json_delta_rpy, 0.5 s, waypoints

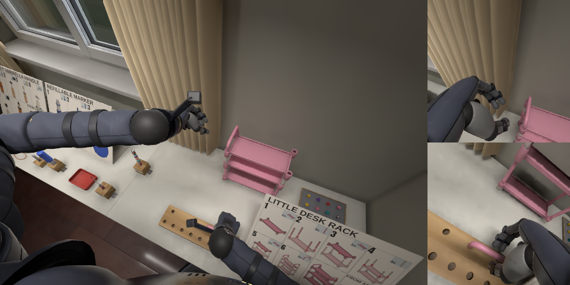R 290 22 67, -15 13 -98, 96 -23 -18, 24, tips 15 27 124, 24 66 125, 6 66 125, -10 40 66, -21 39 59. L 497 110 409, 25 -53 -81, -91 -42 0, 24, tips 15 -28 124, 24 -66 125, 7 -66 125, -10 -40 66, -21 -39 59. Base. Camera 123 13 846, 59 10 -80, 18 -98 0

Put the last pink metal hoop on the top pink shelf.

{"right": {"position": {"x": 0.2, "y": -0.1, "z": 0.4}, "grip": 0.14, "thumb": {"thumb_x": 0.1, "thumb_y": 5.2, "thumb_z": 0.0}, "index": {"index_x": 0.0, "index_y": -6.3, "index_z": 0.1}, "middle": {"middle_x": 0.0, "middle_y": -7.8, "middle_z": 0.1}, "ring": {"ring_x": 0.0, "ring_y": -0.1, "ring_z": 0.0}, "little": {"little_x": 0.5, "little_y": 0.0, "little_z": -0.5}}, "left": {"position": {"x": -0.1, "y": 0.1, "z": 0.0}, "thumb": {"thumb_x": -0.5, "thumb_y": 0.5, "thumb_z": 0.7}, "middle": {"middle_x": 0.0, "middle_y": -0.1, "middle_z": 0.0}, "ring": {"ring_x": -0.1, "ring_y": -0.1, "ring_z": -0.3}, "little": {"little_x": 0.3, "little_y": -0.1, "little_z": -0.4}}, "base": {"forward": -0.1, "left": 0.0, "turn_left": 0.0}}
